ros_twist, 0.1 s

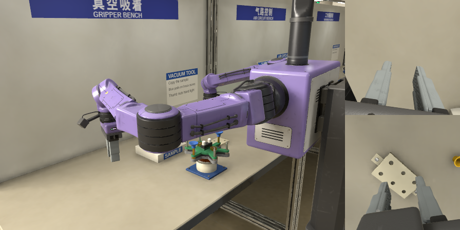R 548 -250 123, -1 0 -100, 77 -63 -1, 40. L 469 428 197, 0 0 -100, 91 -41 0, 35. Base. Camera -254 926 585, 64 -71 -29, -75 -67 -3

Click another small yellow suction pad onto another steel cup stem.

right_twist: {linear: {x: 0.148, y: -0.157, z: -0.078}, angular: {x: 0.00, y: 0.00, z: 0.00}}
right_gripper: {position: 0.040}
left_twist: {linear: {x: 0.000, y: 0.000, z: 0.000}, angular: {x: 0.00, y: 0.00, z: 0.00}}
left_gripper: {position: 0.035}
cmd_vel: {linear: {x: 0.000, y: 0.000}, angular: {z: 0.00}}
